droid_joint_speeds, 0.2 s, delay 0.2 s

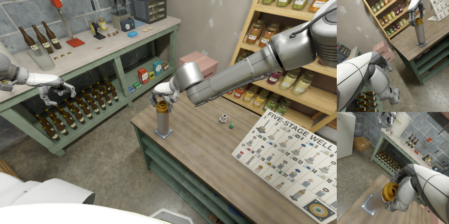R joints 106 21 -118 102 49 -14 66, 551 183 216, 0 1 -100, 30 96 1, 58, tips 12 12 134, 26 87 136, 7 85 136, -11 43 71. L joints -32 86 28 107 109 -57 -30, 433 601 252, -4 -6 -100, -86 50 0, 37, tips 13 -14 128, 16 -88 129, 7 -47 80, -11 -43 71. Torso joints 872. Base. Camera 128 27 707, 62 18 -76, 28 -96 0

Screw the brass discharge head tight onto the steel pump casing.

[-0.29, 0.09, 0.38, 0.19, -0.33, -0.90, 0.68, 0.48, 0.000, 0.000, 0.000, 0.000, -0.010, 0.000, 0.000, 0.013, 0.000, 0.000, 0.000, 0.000, -0.01, 0.00, 0.00, 0.01, -0.01, 0.00, 0.01, 0.64, 0.000, 0.000, 0.000, 0.000, 0.000, 0.000, 0.000, 0.000, 0.000, 0.000, 0.000, 0.000, 0.001, 0.000, 0.000, 0.00]
